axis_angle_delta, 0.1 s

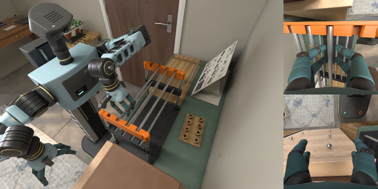R 302 -342 254, 0 0 -100, 0 100 0, 112, tips 19 -66 131, 19 66 131, -19 66 131, -19 -66 131. L 419 -29 326, 25 4 -97, -97 -4 -25, 21, tips 18 18 131, 19 -19 131, -19 -18 132, -19 17 131. Base. Camera 707 -274 835, -41 52 -75, 83 55 -7

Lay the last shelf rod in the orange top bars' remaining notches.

right position: 0.0 0.0 0.0; rotation: -0.54 -0.84 -0.01 0.1; thumb: 0.0 0.0 0.0; index: 0.0 0.0 0.0; middle: 0.0 0.0 0.0; ring: 0.0 0.0 0.0
left position: -0.1 0.0 0.4; gripper: 2.1; thumb: 0.0 0.1 0.0; index: 0.0 0.1 0.0; middle: 0.0 0.0 0.0; ring: 0.0 0.1 0.0
base: 0.0 0.0 0.0
